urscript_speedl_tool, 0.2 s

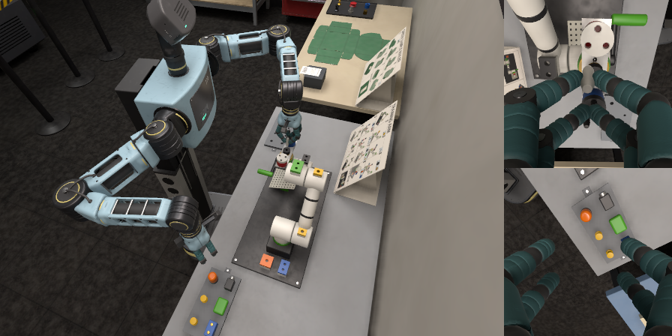R -203 821 325, 0 100 0, 61 0 -79, 58, tips 18 -37 131, 19 37 131, -19 37 131, -19 -37 131. L 96 819 764, 0 100 0, -93 0 36, 7, tips 19 11 131, 19 -12 131, -19 -4 130, -19 7 130. Base. Camera 1896, -5 80 60, 100 6 0

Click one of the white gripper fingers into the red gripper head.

speedl(in_tool([0.000, 0.000, 0.000, 0.00, 0.00, 0.00]), a=5) # right
rq_move(122) # right
set_thumb([0.000, 0.000, 0.000]) # right
set_index([0.000, 0.000, 0.000]) # right
set_middle([0.000, 0.000, 0.000]) # right
set_ring([0.000, 0.000, 0.000]) # right
speedl(in_tool([0.024, 0.002, 0.048, 0.00, 0.00, 0.00]), a=5) # left
rq_move(255) # left
set_thumb([0.000, 0.000, 0.000]) # left
set_index([0.000, 0.000, 0.000]) # left
set_middle([0.000, 0.000, 0.000]) # left
set_ring([0.000, 0.000, 0.000]) # left
set_base([0.000, 0.000, 0.00])
